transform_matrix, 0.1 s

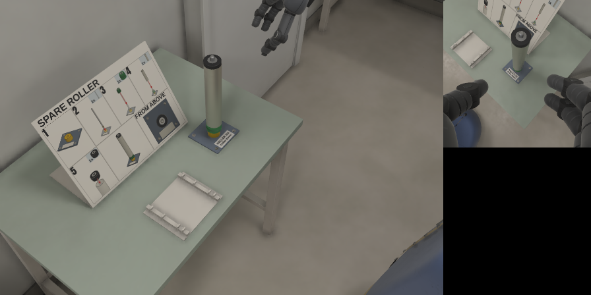R 753 59 391, 24 43 -87, 87 -49 -1, 84, tips 0 -54 176, 15 52 178, -15 53 178. Base. Camera -37 702 1170, 53 -34 -77, -54 -84 0
matrix: 0.433 0.870 0.235 0.753 0.757 -0.493 0.429 0.059 0.489 -0.008 -0.872 0.391; gripper: 0.084; thumb: 0.000 -0.054 0.176; index: 0.015 0.052 0.178; middle: -0.015 0.053 0.178
base: 0.000 0.000 0.000

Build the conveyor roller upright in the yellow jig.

done
